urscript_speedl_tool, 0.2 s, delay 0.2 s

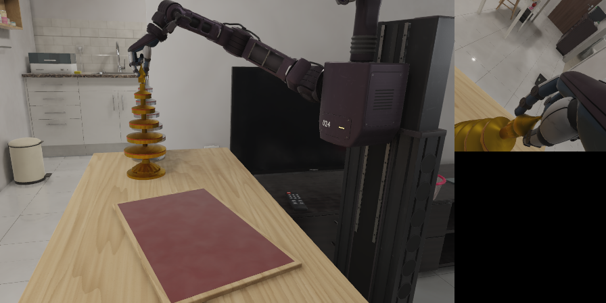R -260 51 1037, 0 100 0, -96 0 -27, 3, tips 0 27 105, 25 47 105, 6 38 59, -8 35 53, -18 34 48. Base. Camera 372, 1 27 96, 100 -2 0

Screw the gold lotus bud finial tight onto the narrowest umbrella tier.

speedl(in_tool([0.000, 0.000, 0.000, 0.00, 0.00, 0.00]), a=5)
rq_move(255)
set_thumb([0.009, 0.005, -0.008])
set_index([0.003, 0.005, 0.004])
set_middle([0.000, 0.000, 0.000])
set_ring([0.000, 0.000, 0.000])
set_little([0.000, 0.000, 0.000])
set_base([0.000, 0.000, 0.00])
